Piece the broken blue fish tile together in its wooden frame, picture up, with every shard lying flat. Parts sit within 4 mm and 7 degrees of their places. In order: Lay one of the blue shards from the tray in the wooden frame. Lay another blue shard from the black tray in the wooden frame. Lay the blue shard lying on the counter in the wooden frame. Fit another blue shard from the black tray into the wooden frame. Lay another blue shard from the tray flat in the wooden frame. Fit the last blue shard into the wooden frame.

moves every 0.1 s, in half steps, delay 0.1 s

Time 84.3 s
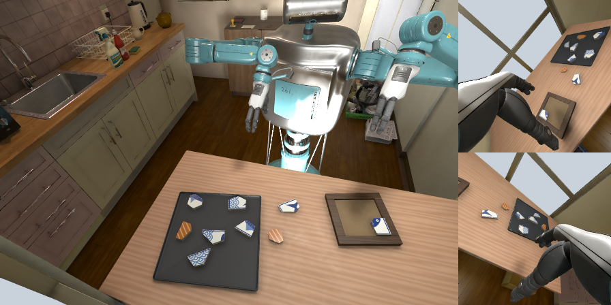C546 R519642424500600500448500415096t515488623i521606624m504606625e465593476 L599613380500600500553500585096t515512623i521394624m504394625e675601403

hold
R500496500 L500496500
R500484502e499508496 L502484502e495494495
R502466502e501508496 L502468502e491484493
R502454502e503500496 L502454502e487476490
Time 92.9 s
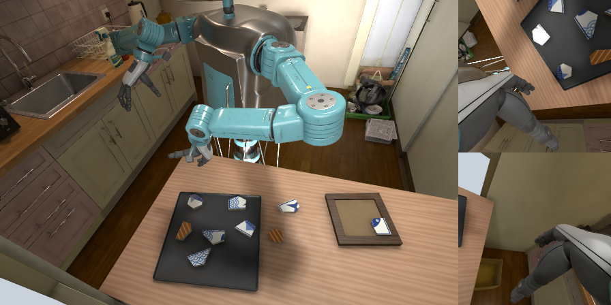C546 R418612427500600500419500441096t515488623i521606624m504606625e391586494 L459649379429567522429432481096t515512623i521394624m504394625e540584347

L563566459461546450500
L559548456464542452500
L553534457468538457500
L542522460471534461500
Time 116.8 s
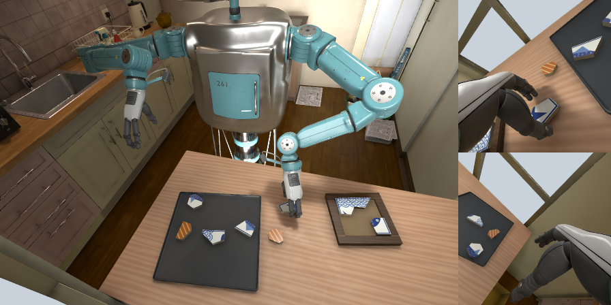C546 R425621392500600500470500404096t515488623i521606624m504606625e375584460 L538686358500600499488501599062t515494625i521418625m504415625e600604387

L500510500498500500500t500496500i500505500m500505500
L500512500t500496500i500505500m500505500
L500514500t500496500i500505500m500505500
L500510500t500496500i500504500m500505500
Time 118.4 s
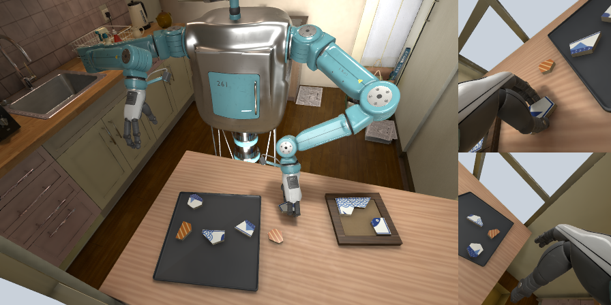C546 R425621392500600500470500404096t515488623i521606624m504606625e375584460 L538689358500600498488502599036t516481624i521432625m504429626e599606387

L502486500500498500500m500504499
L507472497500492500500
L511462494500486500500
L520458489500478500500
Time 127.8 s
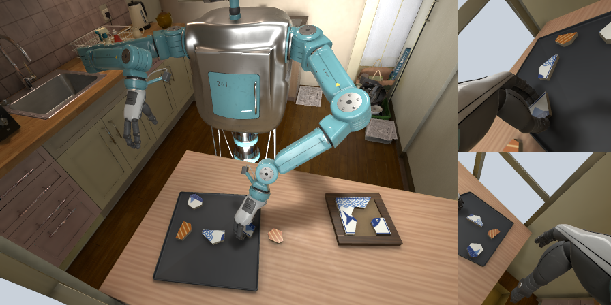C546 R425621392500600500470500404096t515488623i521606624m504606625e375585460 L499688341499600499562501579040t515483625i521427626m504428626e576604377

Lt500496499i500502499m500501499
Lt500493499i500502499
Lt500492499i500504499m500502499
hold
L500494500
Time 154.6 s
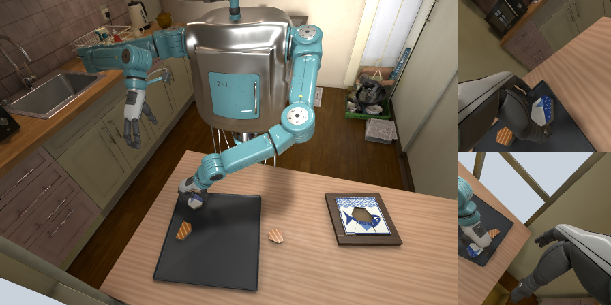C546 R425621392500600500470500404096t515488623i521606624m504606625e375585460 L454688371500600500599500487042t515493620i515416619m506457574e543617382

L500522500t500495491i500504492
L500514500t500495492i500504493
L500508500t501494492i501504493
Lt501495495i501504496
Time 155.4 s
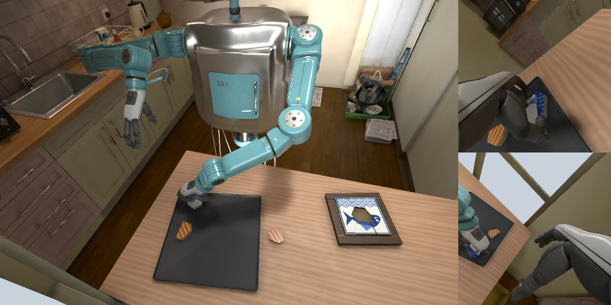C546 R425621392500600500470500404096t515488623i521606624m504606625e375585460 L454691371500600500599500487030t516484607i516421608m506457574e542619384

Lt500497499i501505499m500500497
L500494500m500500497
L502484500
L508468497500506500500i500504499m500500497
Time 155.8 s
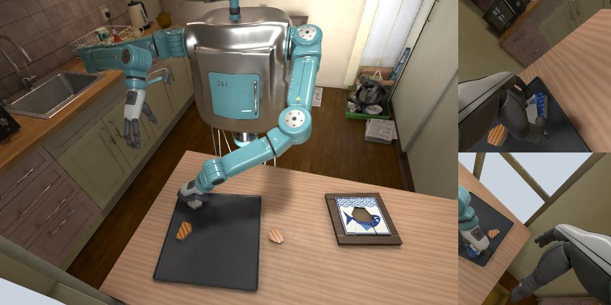C546 R425621392500600500470500404096t515488623i521606624m504606625e375585460 L454690371500600500599499487029t516484607i516421608m506457570e542618383

L517458494500514500500
L531452494502526500500
L546452490502534500500m500499498
L561456487500538500500
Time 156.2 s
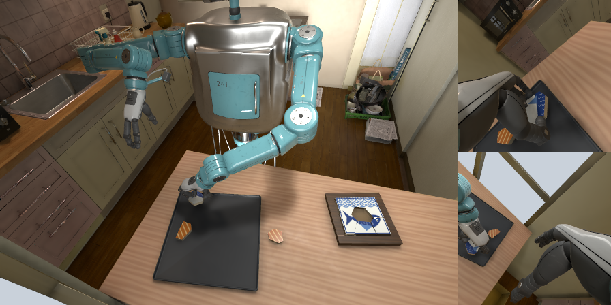C546 R425621392500600500470500404096t515488623i521606624m504606625e375585460 L459681370500600500596500474029t516484607i516421608m506457567e548614380

L569464486500538500500
L573476486502538500500
L575488487502538500500
L575498485500538498500
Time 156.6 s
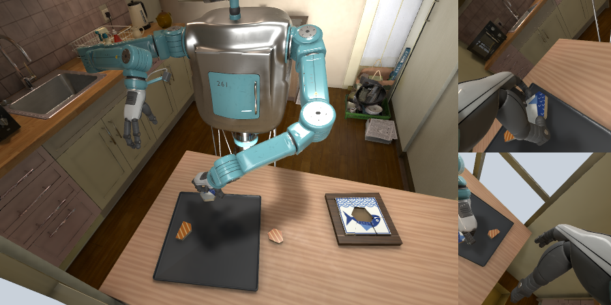C546 R425621392500600500470500404096t515488623i521606624m504606625e375585460 L473675367500600500585500448030t516484607i516421608m506456566e558612378

L575500485500538498500
L573500484500538500500
L575500485500538500500
L575500485500538498500
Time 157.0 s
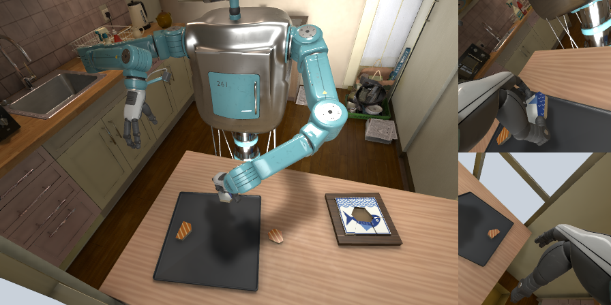C546 R425621392500600500470500404096t515488623i521606624m504606625e375585460 L489675364499600500568500427030t516484607i516421608m506456566e564612378

L573500484500538498500
L573500484500538498500
L573500484500538498500
L575500485500538500500
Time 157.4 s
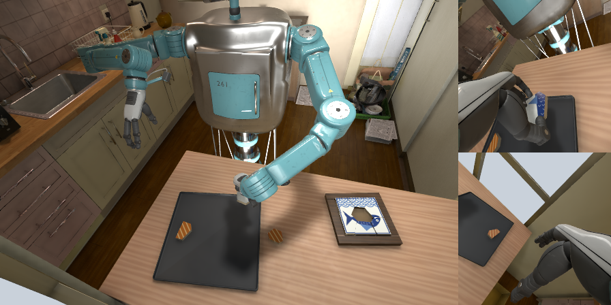C546 R425621392500600500470500404096t515488623i521606624m504606625e375585460 L505675361500600500545500411030t516484607i516421608m506456566e568610378

L575500485500538500500
L573500484500538498500
L573500486500536498500
L573498486500536500500
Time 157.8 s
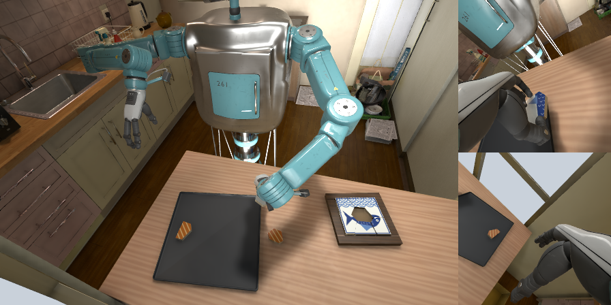C546 R425621392500600500470500404096t515488623i521606624m504606625e375585460 L521675358500600500519500402030t516484607i516421608m506456566e572608378

L575498485500538500500
L575500485500538498500
L573500484500538498500
L573500484500538498500
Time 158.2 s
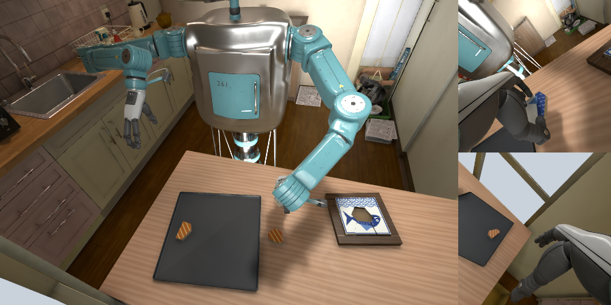C546 R425621392500600500470500404096t515488623i521606624m504606625e375585460 L539675354500600500488500401030t516484607i516421608m506456566e577606378

L573500486500538500500
L575500487500538500500t499497499i501505498
L575498485500538500500
L573498484500538500500
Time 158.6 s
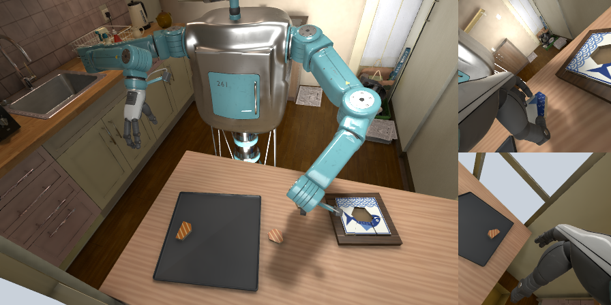C546 R425621392500600500470500404096t515488623i521606624m504606625e375585460 L554675351500600500461500408030t516484607i516421608m506456566e584604380

L573500486500538500500
L573500484498538498500
L575502485498538498500
L573506484500536500500
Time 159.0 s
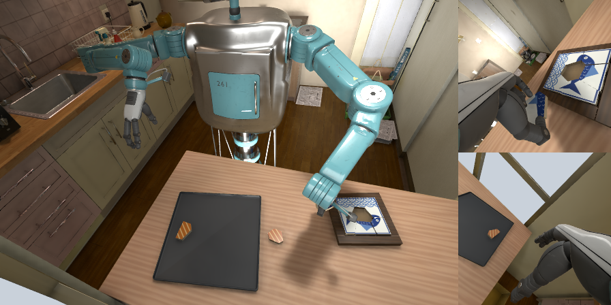C546 R425621392500600500470500404096t515488623i521606624m504606625e375585460 L570675348500600500437500423030t516484607i516421608m506456566e592602382

L573512484500536500500
L573518486500538500500
L573522486500538500500
L565522487500538500500
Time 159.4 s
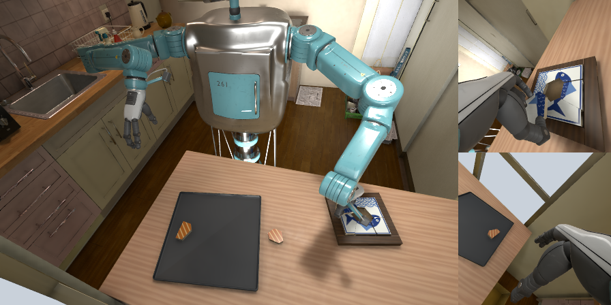C546 R425621392500600500470500404096t515488623i521606624m504606625e375585460 L584678346500600500420500440030t516484607i516421608m506456566e599601386

L552518489500536500500
L535514493500528498500
L519508497498518498500
L508506499498508500500
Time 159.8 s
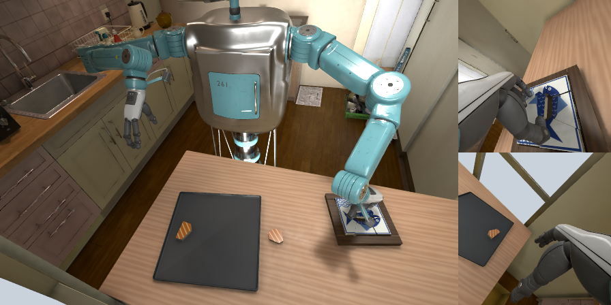C546 R425621392500600500470500404096t515488623i521606624m504606625e375585460 L594682344500600501408500460030t516484607i516421608m506456566e603601388

L502506500
hold
hold
L500500500
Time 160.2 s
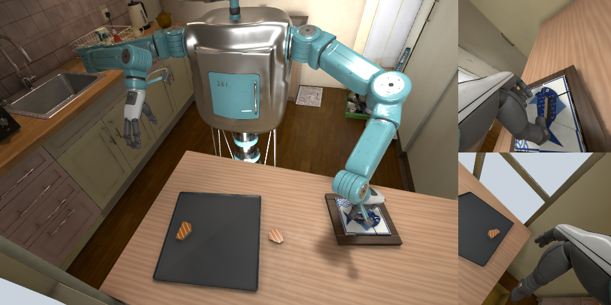C546 R425621392500600500470500404096t515488623i521606624m504606625e375585460 L594683344500600500408500462030t516484607i516421608m506456566e604601388

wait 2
L498500500490500497500
L498502502481500493500
L500506502485500494500e506494503
L502508502
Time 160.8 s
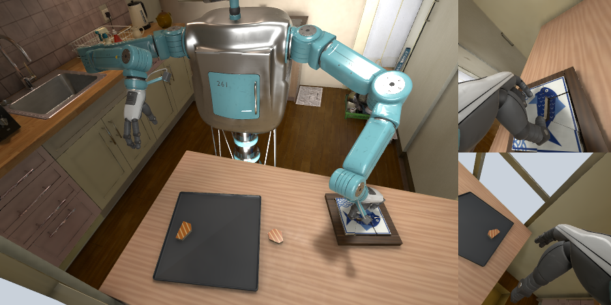C546 R425621392500600500470500404096t515488623i521606624m504606625e375585460 L594683344503600492408500462030t516484607i516421608m506456566e605601389

L500510500
L500512500
L500510500
L500508498
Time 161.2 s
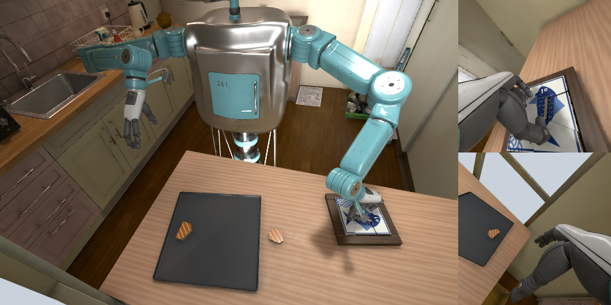C546 R425621392500600500470500404096t515488623i521606624m504606625e375585460 L594685344504599491408500462030t516484607i516421608m506456566e604601389

L498508500
L498508500
hold
hold
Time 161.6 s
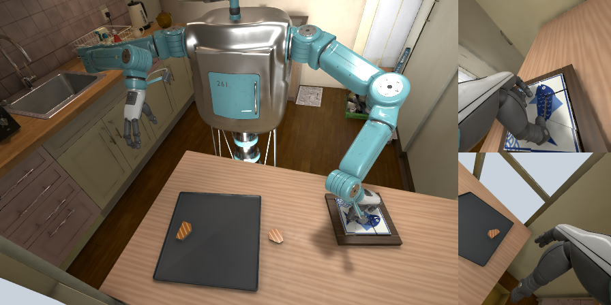C546 R425621392500600500470500404096t515488623i521606624m504606625e375585460 L594687343504599491408500462030t516484607i516421608m506456566e603602388

hold
L502498500t499499500i500502500
L502494500t501500500i500501500
L500492500t500501500i500499502
L498488500t500502500i500498503
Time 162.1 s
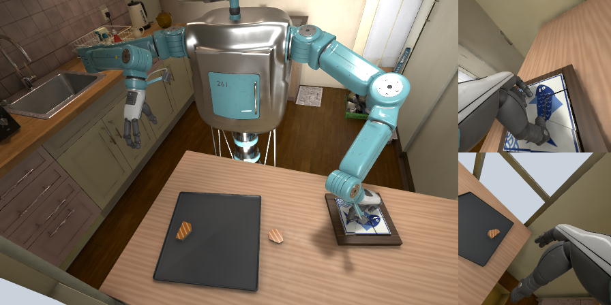C546 R425621392500600500470500404096t515488623i521606624m504606625e375585460 L594686344504600491408500462030t516484608i516421608m506456566e604602389

L500478500t499506506i499495508m500500502
L498464502t499509512i499490515m500501505
L491442507502500500500t499512515i499488513m500500506
L482424514504500501500t500514511i500487507m500500505
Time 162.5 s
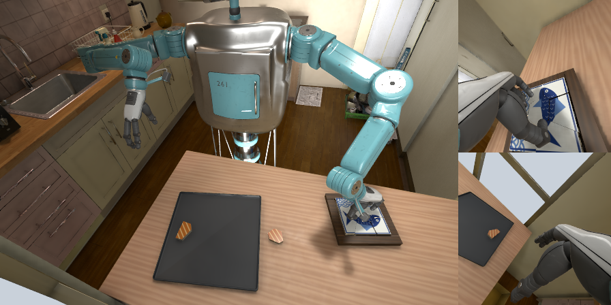C546 R425621392500600500470500404096t515488623i521606624m504606625e375585460 L594680344504600491408500462043t515492617i515411622m506456569e606598390

L466432527506500503500t501510505i500493502m500500503
L448454541506500503500t501506501m500500502
L430472552506500503500t499502500
L423480560508500501500t499501500e478490483
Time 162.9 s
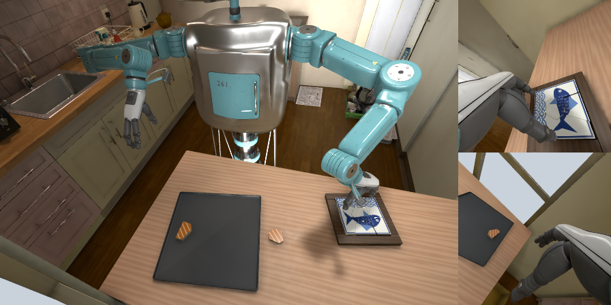C546 R425621392500600500470500404096t515488623i521606624m504606625e375585460 L585668351502600494407500462060t516504625i515402626m506456574e607595390

L427474556508500501500e477474480
L439468546508498503500e475466480
L457472532e480470485
L473482520504500503500e485478490
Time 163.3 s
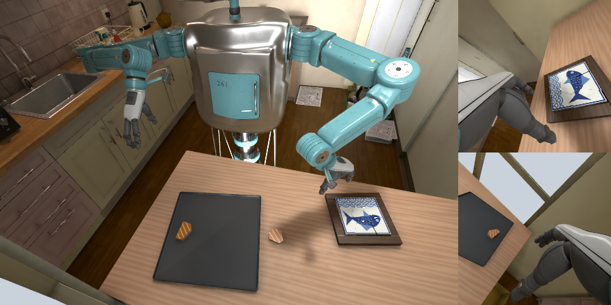C546 R425621392500600500470500404096t515488623i521606624m504606625e375585460 L570661362501600498408500462061t515505625i515402626m506456574e603589386

L486492510e496492497
L498498502502500500500
L502500500
hold
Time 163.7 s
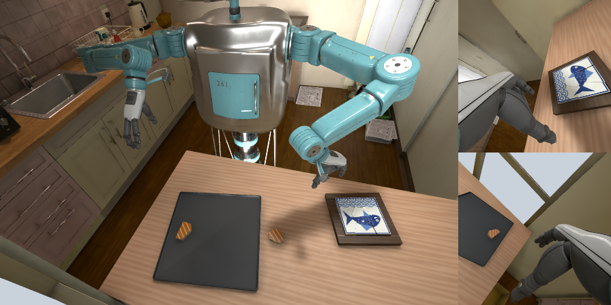C546 R425621392500600500470500404096t515488623i521606624m504606625e375584460 L569660363500600500408500462061t515505625i515402626m506456574e602588386

hold
hold
hold
hold
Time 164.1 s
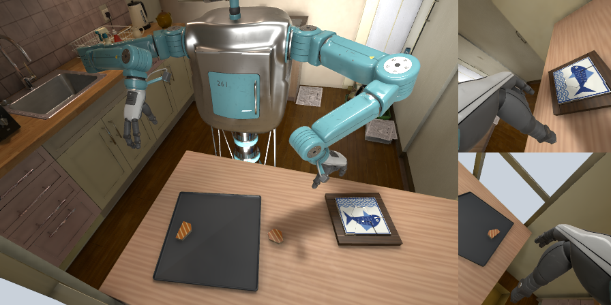C546 R425621392500600500470500404096t515488623i521606624m504606625e375584460 L569660363500600500408500462061t515505625i515402626m506456574e602588386

hold
hold
hold
hold
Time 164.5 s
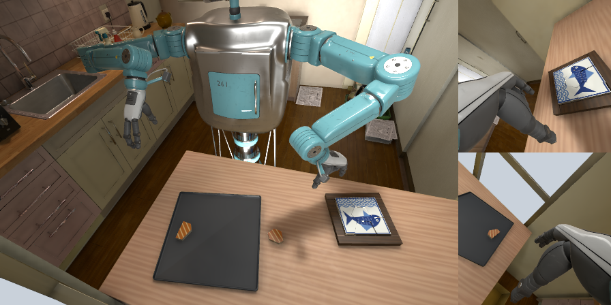C546 R425621392500600500470500404096t515488623i521606624m504606625e375584460 L569660363500600500408500462061t515505625i515402626m506456574e602588386

done
